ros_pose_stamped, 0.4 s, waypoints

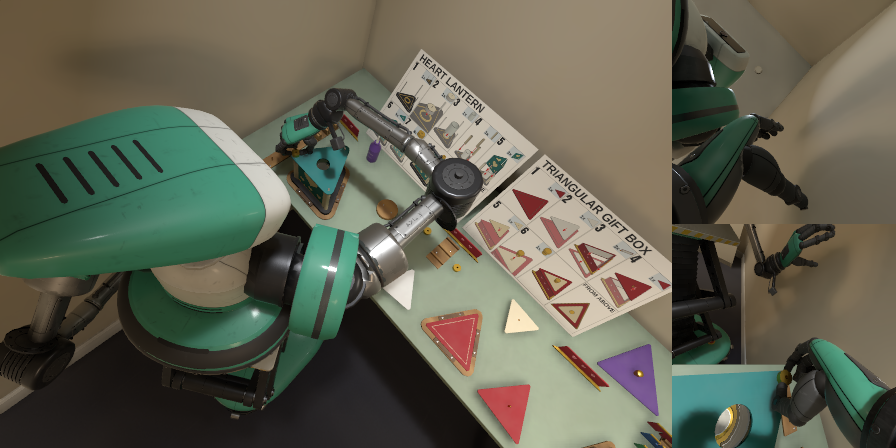R 428 -46 130, 2 2 -100, -35 94 1, 7, tips 18 32 107, 18 63 108, 6 44 71, -10 41 65, -21 40 58. L 223 304 240, 53 65 54, 3 62 -78, 96, tips 15 12 123, 21 -106 124, 4 -106 125, -13 -107 122, -28 -104 102. Base. Camera -99 -195 945, 40 0 -92, 22 -97 10
right_pose: {position: {x: 0.4276, y: -0.0460, z: 0.1304}, orientation: {x: -0.178, y: 0.984, z: 0.006, w: 0.010}}
right_gripper: {position: 0.0071}
right_thumb: {thumb_x: 0.0181, thumb_y: 0.0316, thumb_z: 0.1067}
right_index: {index_x: 0.0177, index_y: 0.0633, index_z: 0.1081}
right_middle: {middle_x: 0.0065, middle_y: 0.0442, middle_z: 0.0714}
right_ring: {ring_x: -0.0101, ring_y: 0.0408, ring_z: 0.0647}
right_little: {little_x: -0.0210, little_y: 0.0397, little_z: 0.0583}
left_pose: {position: {x: 0.2229, y: 0.3044, z: 0.2401}, orientation: {x: -0.413, y: 0.243, z: -0.133, w: 0.868}}
left_gripper: {position: 0.0960}
left_thumb: {thumb_x: 0.0151, thumb_y: 0.0120, thumb_z: 0.1231}
left_index: {index_x: 0.0211, index_y: -0.1057, index_z: 0.1242}
left_middle: {middle_x: 0.0040, middle_y: -0.1063, middle_z: 0.1253}
left_ring: {ring_x: -0.0125, ring_y: -0.1069, ring_z: 0.1216}
left_little: {little_x: -0.0281, little_y: -0.1044, little_z: 0.1022}
base: {forward: 0.0000, left: 0.0000, turn_left: 0.000}

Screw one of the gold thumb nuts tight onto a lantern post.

right_pose: {position: {x: 0.4270, y: -0.0458, z: 0.1305}, orientation: {x: -0.178, y: 0.984, z: 0.005, w: 0.010}}
right_gripper: {position: 0.0125}
right_thumb: {thumb_x: 0.0153, thumb_y: 0.0279, thumb_z: 0.1063}
right_index: {index_x: 0.0210, index_y: 0.0666, index_z: 0.1077}
right_middle: {middle_x: 0.0065, middle_y: 0.0442, middle_z: 0.0711}
right_little: {little_x: -0.0206, little_y: 0.0397, little_z: 0.0584}
left_pose: {position: {x: 0.2225, y: 0.3044, z: 0.2402}, orientation: {x: -0.413, y: 0.243, z: -0.133, w: 0.868}}
base: {forward: 0.0003, left: 0.0001, turn_left: 0.000}
